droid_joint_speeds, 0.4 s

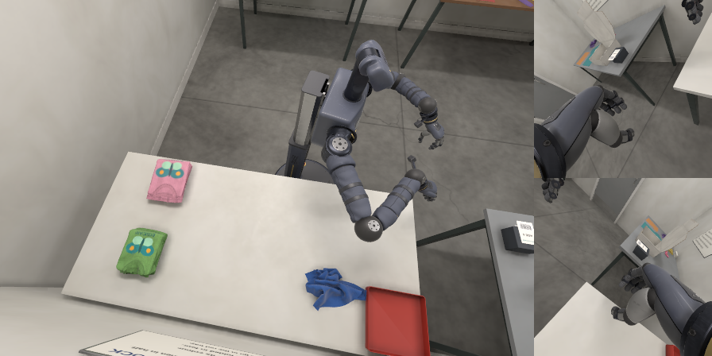R joints 88 57 -92 125 52 -62 58, 507 -151 224, 9 3 -100, 93 35 9, 41, tips 15 19 124, 21 75 125, 4 75 126, -12 76 121, -28 78 109. L joints 50 45 -47 126 44 -84 42, 503 140 223, 8 -3 -100, -94 33 -9, 41, tips 14 -19 124, 21 -75 125, 4 -75 125, -13 -75 121, -27 -78 110. Torso joints 710. Base. Camera 6 -819 1298, -16 39 -91, 92 39 1

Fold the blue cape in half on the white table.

[0.00, 0.00, 0.00, 0.01, 0.00, 0.00, 0.00, 0.57, 0.000, 0.000, 0.000, 0.000, 0.000, 0.000, 0.000, 0.000, 0.000, 0.000, 0.000, 0.000, 0.000, 0.000, 0.000, 0.00, 0.00, 0.00, 0.00, 0.00, 0.00, 0.00, 0.58, 0.000, 0.000, 0.000, 0.000, 0.000, 0.000, 0.000, 0.000, 0.000, 0.000, 0.000, 0.000, 0.000, 0.000, 0.000, 0.000, 0.084, -0.009, -0.530]
